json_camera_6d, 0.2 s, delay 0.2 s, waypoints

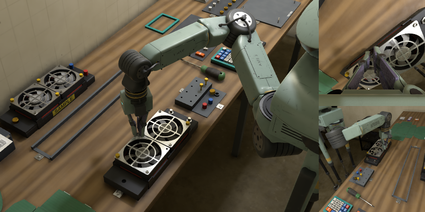R -67 71 1306, -1 73 68, 95 -20 23, 7. Base. Camera 1025, 1 -73 -68
{"arm": {"position": [-0.067, 0.071, 1.306], "rotation": [-0.303, -0.655, 0.693, 0.953, -0.200, 0.227], "gripper": 0.007}, "base": [0.000, 0.000, 0.000]}

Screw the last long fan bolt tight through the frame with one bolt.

{"arm": {"position": [-0.064, 0.070, 1.307], "rotation": [0.231, -0.666, 0.709, 0.973, 0.165, -0.163], "gripper": 0.000}, "base": [0.000, 0.000, 0.000]}
